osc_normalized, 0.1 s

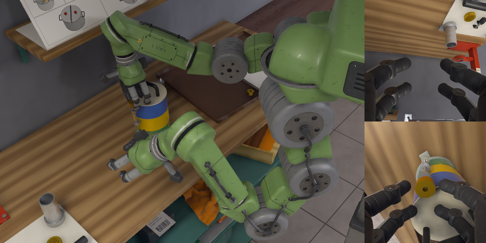R 613 53 188, -3 -7 -100, 89 -46 0, 34, tips 18 -25 146, 18 25 147, -18 19 145, -18 -19 145. L 421 322 276, 75 1 -67, -2 100 0, 35, tips 18 26 147, 18 -26 146, -18 -26 146, -18 26 146. Base. Camera -103 784 997, 45 -59 -67, -83 -56 -6

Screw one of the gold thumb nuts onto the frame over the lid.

[0.005, -0.002, 0.005, 0.007, -0.010, 0.028, 0.46, 0.006, 0.002, 0.000, 0.000, 0.000, 0.000, 0.000, 0.000, 0.000, 0.000, -0.006, 0.002, 0.000, 0.000, 0.000, 0.000, 0.000, 0.000, 0.43, 0.000, 0.000, 0.000, 0.000, 0.000, 0.000, 0.000, 0.000, 0.000, 0.000, 0.000, 0.000, 0.000, 0.000, 0.000]
